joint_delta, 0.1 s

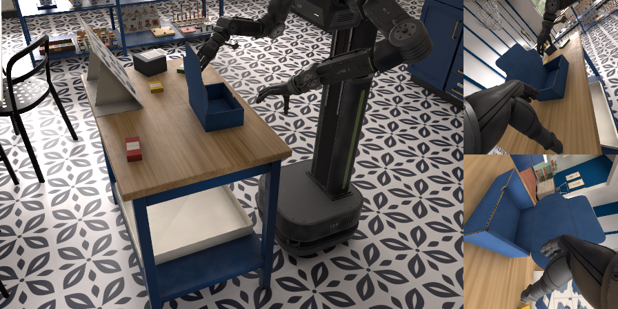R joints -4 27 -11 120 28 -54 -42, 482 -191 910, 51 -19 -84, 55 82 15, 75, tips 13 -4 105, 18 83 105, 4 83 105, -11 84 102, -23 82 89. L joints 55 82 -96 127 60 -12 -3, 368 210 917, 15 -18 -97, -56 80 -23, 81, tips 13 10 103, 18 -89 104, 3 -89 105, -11 -90 102, -24 -88 86. Torso joints 801. Base. Camera 1031 1338 1651, -33 -74 -59, -91 41 0

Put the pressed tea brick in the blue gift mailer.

R458470566527456477576500t500500500i500500500m500500500r500500500l500501500 Lt500500500i500500500m500500500r500500500l500500500 B500500500
